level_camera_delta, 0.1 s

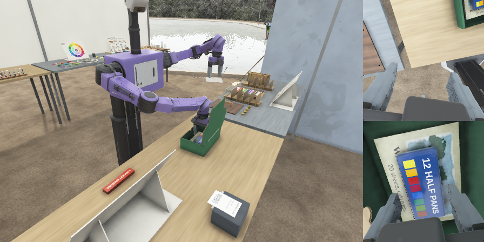R 142 671 1049, 1 100 0, 86 -1 -51, 71. L 232 368 1317, 0 100 -1, -85 0 -53, 76. Base. Camera 1514, 1 48 88, 100 -3 0

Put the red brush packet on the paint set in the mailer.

R482444491500500500500 L500500500 B500500500
